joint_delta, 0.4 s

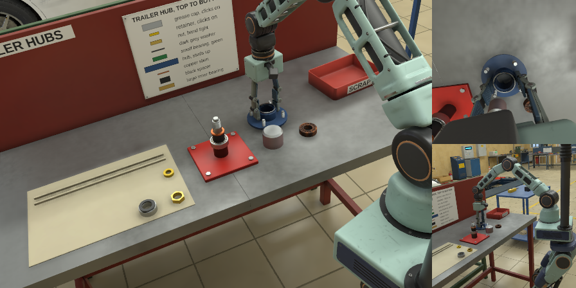R joints 11 45 1 83 -1 52 -3, 598 -106 896, 1 0 -100, -13 -99 0, 58. Torso joints 358. Base. Camera -215 567 1619, 68 -39 -62, -59 -80 -13

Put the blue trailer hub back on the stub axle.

R500488500501500510500490 B500500500
